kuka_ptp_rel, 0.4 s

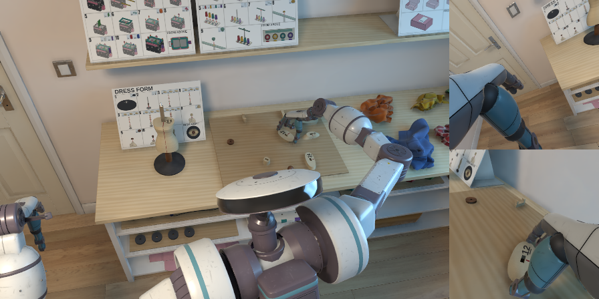R joints 94 65 -73 70 111 -49 -21, 814 -521 832, -9 28 -96, 96 29 0, 62, tips 22 4 154, 21 119 155, 9 53 85. L joints 27 60 46 120 72 -103 7, 503 597 1106, 0 0 -100, -100 0 0, 119, tips 22 14 152, 30 -130 154, 6 -130 154. Torso joints 409. Base. Camera -305 301 2150, 63 -27 -73, -38 -92 1

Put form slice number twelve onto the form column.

R: PTP_REL {A1 2.83, A2 2.06, A3 0.47, A4 4.81, A5 -4.02, A6 -1.10, A7 7.63}
R: GRIP(47.3)
R: SET_thumb({thumb_x 0.4, thumb_y 2.5, thumb_z -0.3})
R: SET_index({index_x 0.5, index_y -1.0, index_z -0.1})
R: SET_middle({middle_x 0.0, middle_y 0.5, middle_z -2.8})
L: PTP_REL {A1 -0.05, A2 -0.10, A3 0.18, A4 0.02, A5 0.01, A6 -0.08, A7 -0.10}
